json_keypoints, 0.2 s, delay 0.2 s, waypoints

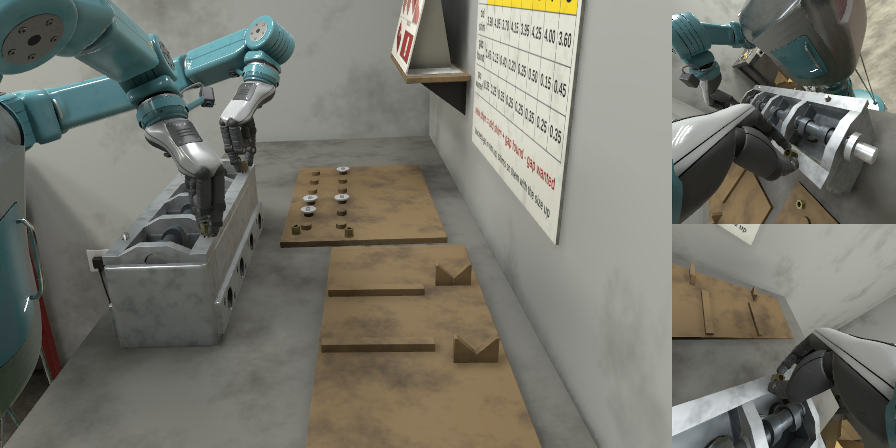R 456 -53 151, 0 0 -100, 50 -87 0, 6, tips 16 32 125, 16 61 125, 7 45 63. L 497 233 152, 0 1 -100, 51 86 1, 6, tips 15 -32 124, 16 -61 126, 7 -45 63. Base. Camera 552 -779 430, 10 92 -38, 99 -12 -4
{"right": {"points": [456.9, -52.6, 270.5, 450.0, -41.4, 150.6, 462.9, -63.9, 150.5], "thumb": [16.4, 32.2, 124.6], "index": [16.1, 61.3, 125.3], "middle": [6.8, 45.0, 62.6]}, "left": {"points": [496.2, 231.9, 271.8, 503.1, 243.9, 151.9, 489.9, 221.8, 151.7], "thumb": [14.8, -32.2, 123.9], "index": [15.6, -61.5, 126.3], "middle": [6.8, -44.5, 62.9]}, "base": [0.0, 0.0, 0.000]}

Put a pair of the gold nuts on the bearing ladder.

{"right": {"points": [456.5, -52.7, 271.5, 441.6, -50.2, 151.5, 471.5, -55.0, 151.5], "thumb": [15.9, 29.7, 124.6], "index": [15.2, 63.6, 125.2], "middle": [6.8, 44.0, 67.6]}, "left": {"points": [495.3, 232.2, 272.0, 490.7, 246.8, 152.1, 500.7, 219.1, 152.0], "thumb": [15.8, -30.2, 123.9], "index": [15.6, -65.5, 125.3], "middle": [6.8, -44.5, 64.9]}, "base": [0.0, -0.4, 0.000]}
